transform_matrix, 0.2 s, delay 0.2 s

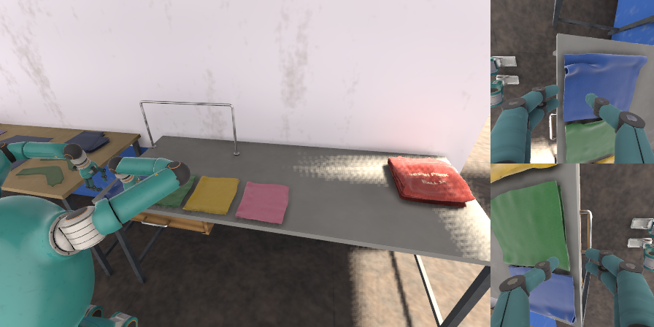R 452 -117 904, 30 0 -95, -95 0 -30, 40, tips 0 -29 145, 12 28 147, -12 28 147. L 476 135 922, 26 1 -97, 97 1 26, 39, tips 0 29 145, 12 -28 147, -12 -27 147. Base. Camera -315 -874 1683, 80 24 -55, 26 -96 -6
right matrix: 0.005 -0.954 0.299 0.452 -1.000 -0.004 0.002 -0.117 0.000 -0.299 -0.954 0.904; gripper: 0.040; thumb: 0.000 -0.029 0.145; index: 0.012 0.028 0.147; middle: -0.012 0.028 0.147
left matrix: -0.014 0.966 0.258 0.476 1.000 0.012 0.008 0.135 0.004 0.258 -0.966 0.922; gripper: 0.039; thumb: 0.000 0.029 0.145; index: 0.012 -0.028 0.147; middle: -0.012 -0.027 0.147
base: 0.000 0.000 0.000

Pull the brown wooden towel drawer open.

right matrix: 0.005 -0.950 0.312 0.443 -1.000 -0.004 0.003 -0.116 -0.002 -0.313 -0.950 0.896; gripper: 0.038; index: 0.012 0.027 0.147
left matrix: -0.014 0.966 0.258 0.476 1.000 0.012 0.008 0.135 0.005 0.258 -0.966 0.923; gripper: 0.040; middle: -0.012 -0.028 0.147
